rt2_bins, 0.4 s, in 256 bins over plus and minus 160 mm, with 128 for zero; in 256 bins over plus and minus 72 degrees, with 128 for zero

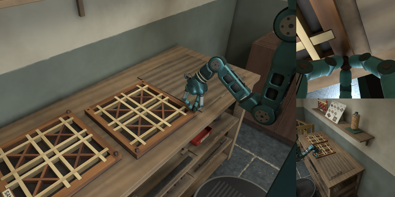R 360 49 56, 0 0 -100, -78 -63 0, 12, tips 0 -13 151, 12 7 151, -13 8 151. Base. Camera -98 803 745, 57 -56 -60, -70 -71 0

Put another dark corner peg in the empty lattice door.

0 128 128 122 128 128 128 255 128 128 128 128 128 128 128 128 128 128 128 128
